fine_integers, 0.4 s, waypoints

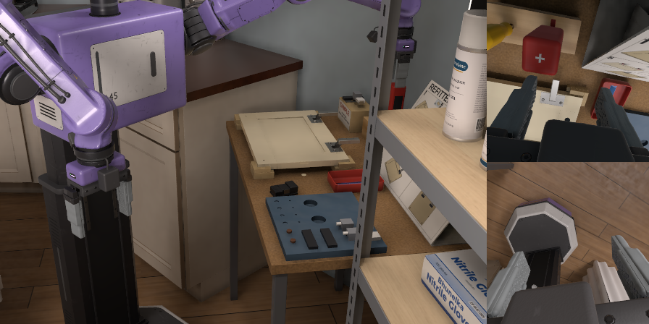R 341 -250 981, 0 0 -100, -1 -100 0, 94. L 401 724 1034, 0 0 -100, 78 -62 0, 67. Base. Camera 1145 -757 1548, -60 67 -44, 74 67 1
34055,-24968,98067,31410,-105,-42,9400,40095,72401,103399,-28242,-13677,-44,6721,0,0,0

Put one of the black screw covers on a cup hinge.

34046,-24989,98070,31429,-105,-41,9400,42341,60866,102938,-28265,-13625,72,6721,-3,-1,4
